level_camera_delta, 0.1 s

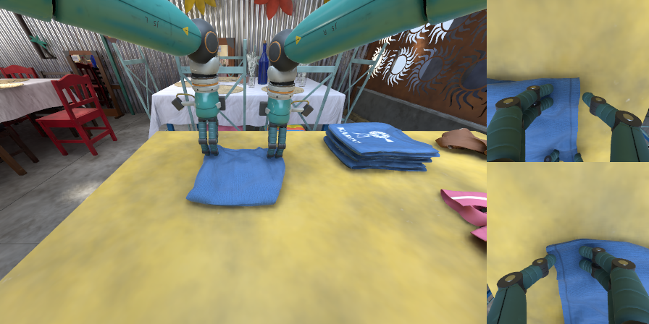R 84 238 409, -1 100 4, -1 4 -100, 34, tips 0 -27 145, 12 24 146, -12 25 147. L -85 224 405, 0 100 3, 1 -3 100, 44, tips 0 31 145, 12 -30 147, -12 -30 147. Base. Head 0 35. Camera 1057, 0 57 82, 100 0 0

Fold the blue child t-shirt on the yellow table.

R500502500500500500495t500504500i500496500m500495500 L500500500500500500493t500495500i500505500m500505500 B500500500
